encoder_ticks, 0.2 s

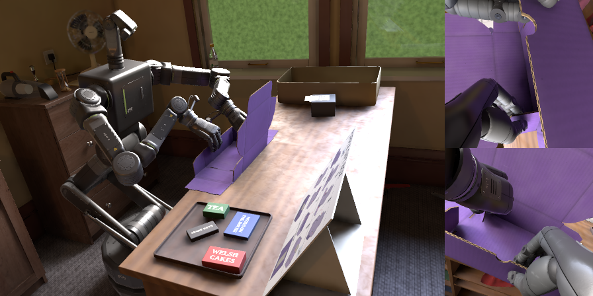R joints 60 24 -60 121 23 -96 80, 485 -19 833, 10 25 -96, 99 -10 8, 0, tips 16 33 123, 20 45 124, 5 46 123, -12 47 121, -28 49 110. L joints 81 35 -83 106 28 -60 7, 604 90 828, 59 34 -74, -50 87 0, 0, tips 14 -40 124, 22 -51 126, 5 -53 124, -12 -54 121, -27 -49 109. Torso joints 195. Base. Camera 1113 -1167 1446, -42 80 -43, 90 41 -12
2728,2321,1370,3428,2308,953,2954,0,16,33,123,20,45,124,5,46,123,-12,47,121,-28,49,110,2971,2450,1099,3251,2372,1366,2133,0,14,-40,124,22,-51,126,5,-53,124,-12,-54,121,-27,-49,109,195,0,0,2048

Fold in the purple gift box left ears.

2730,2320,1368,3437,2303,943,2958,0,21,64,109,19,27,114,5,37,117,-11,43,119,-28,49,110,2972,2453,1100,3262,2372,1360,2138,0,20,-75,104,19,-27,114,5,-44,120,-12,-51,120,-28,-49,109,195,-25,0,2048
